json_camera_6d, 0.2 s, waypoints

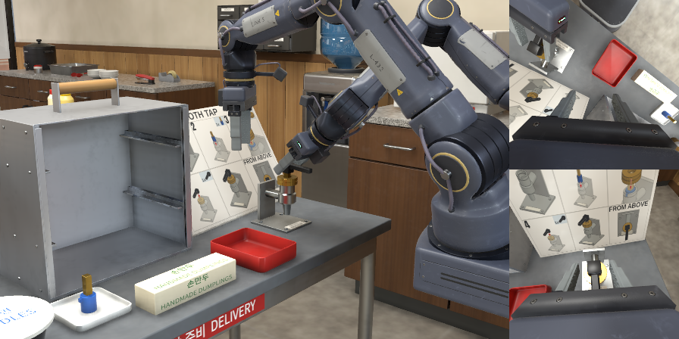R 80 -7 1436, -54 54 64, 67 -18 72, 56. L -29 -61 1296, 2 97 23, -23 23 -95, 68. Base. Camera 486, 0 -97 -24
{"right": {"position": [0.080, -0.007, 1.436], "rotation": [-0.505, -0.820, 0.271, 0.674, -0.179, 0.716], "gripper": 0.056}, "left": {"position": [-0.029, -0.061, 1.296], "rotation": [0.974, 0.038, -0.224, -0.227, 0.231, -0.946], "gripper": 0.068}, "base": [0.000, 0.000, 0.000]}

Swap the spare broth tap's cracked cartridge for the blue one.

{"right": {"position": [0.078, -0.004, 1.439], "rotation": [-0.507, -0.820, 0.265, 0.667, -0.179, 0.723], "gripper": 0.016}, "left": {"position": [-0.030, -0.061, 1.296], "rotation": [0.974, 0.032, -0.223, -0.224, 0.231, -0.947], "gripper": 0.068}, "base": [0.000, 0.000, 0.000]}
